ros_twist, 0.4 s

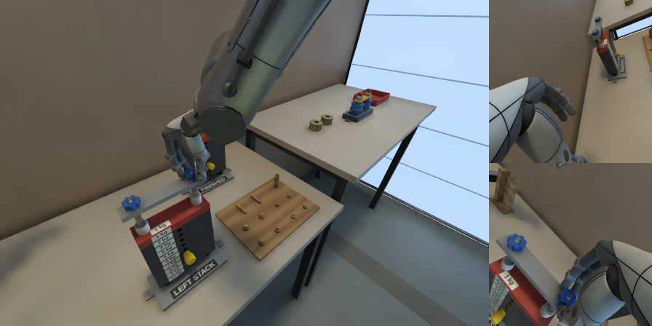R 493 31 304, 0 0 -100, 69 72 0, 23, tips 15 29 134, 26 68 136, 6 68 135, -11 46 60. L 535 419 372, -1 0 -100, -91 42 0, 62, tips 12 -12 134, 26 -90 135, 7 -90 135, -11 -43 71. Base. Head -11 36. Camera 140 -13 572, 79 -16 -59, -19 -98 0

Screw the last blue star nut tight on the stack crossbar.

right_twist: {linear: {x: -0.001, y: 0.001, z: -0.003}, angular: {x: 0.01, y: 0.01, z: 1.15}}
right_gripper: {position: 0.034}
right_thumb: {thumb_x: -0.003, thumb_y: -0.013, thumb_z: 0.001}
right_index: {index_x: 0.001, index_y: 0.021, index_z: -0.001}
right_middle: {middle_x: -0.001, middle_y: 0.023, middle_z: 0.001}
right_ring: {ring_x: 0.000, ring_y: -0.001, ring_z: 0.010}
left_twist: {linear: {x: 0.001, y: -0.002, z: 0.000}, angular: {x: 0.00, y: 0.00, z: 0.00}}
left_gripper: {position: 0.061}
left_thumb: {thumb_x: 0.000, thumb_y: 0.000, thumb_z: 0.000}
left_index: {index_x: 0.000, index_y: 0.000, index_z: 0.000}
left_middle: {middle_x: 0.000, middle_y: 0.000, middle_z: 0.000}
left_ring: {ring_x: 0.000, ring_y: 0.000, ring_z: 0.000}
cmd_vel: {linear: {x: 0.000, y: 0.000}, angular: {z: 0.000}}
head: {pan: 0.00, tilt: 0.00}
